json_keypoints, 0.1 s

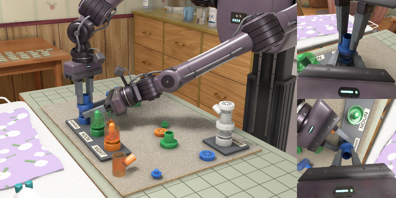R 645 -261 957, 0 0 -100, 100 -1 0, 26. L 639 -254 914, 61 -69 -39, -75 -66 1, 41. Base. Camera 1348 631 1371, -70 -62 -35, -67 74 1
{"right": {"points": [645.3, -260.4, 1077.1, 621.7, -260.4, 957.3, 667.6, -260.7, 957.0]}, "left": {"points": [565.6, -170.6, 960.4, 615.8, -273.8, 914.0, 661.3, -233.7, 913.7]}, "base": [0.0, 0.0, 0.000]}

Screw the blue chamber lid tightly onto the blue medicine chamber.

{"right": {"points": [644.3, -260.1, 1077.0, 623.6, -260.0, 957.0, 664.7, -260.6, 957.0]}, "left": {"points": [565.9, -170.6, 960.2, 618.2, -271.8, 913.7, 659.3, -235.6, 913.4]}, "base": [-0.1, 0.1, 0.000]}
